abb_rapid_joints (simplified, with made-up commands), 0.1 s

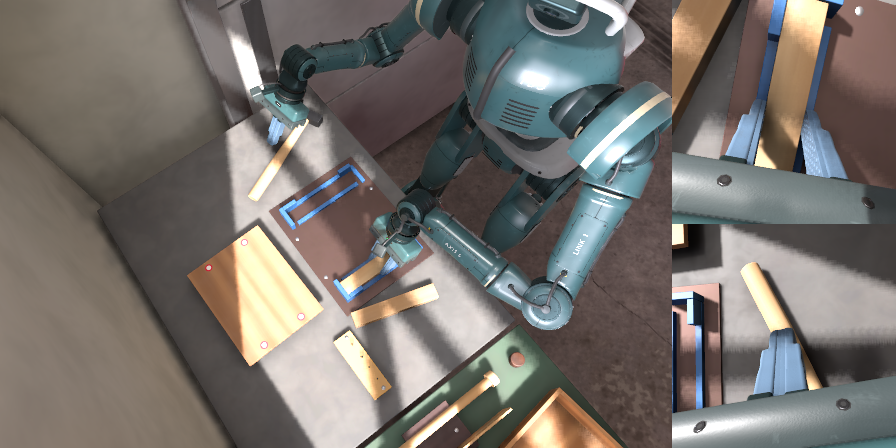R joints 4 27 8 120 32 -91 0, 458 -332 105, 54 7 -84, 14 -99 0, 0. L joints 51 26 -81 109 31 -88 -101, 430 53 33, 41 0 -91, -1 -100 0, 33. Torso joints 444. Base. Camera 695 342 1185, -19 -34 -92, -81 59 -5
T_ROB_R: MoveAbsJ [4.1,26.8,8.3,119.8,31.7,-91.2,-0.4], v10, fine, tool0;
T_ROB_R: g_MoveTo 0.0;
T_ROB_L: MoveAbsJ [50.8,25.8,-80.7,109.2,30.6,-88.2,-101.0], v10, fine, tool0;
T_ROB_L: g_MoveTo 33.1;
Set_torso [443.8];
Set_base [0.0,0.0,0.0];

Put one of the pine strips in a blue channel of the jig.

T_ROB_L: MoveAbsJ [50.7,25.6,-81.0,108.8,30.2,-88.0,-101.0], v40, fine, tool0;
T_ROB_L: g_MoveTo 0.0;
Set_base [-0.2,-0.1,0.0];
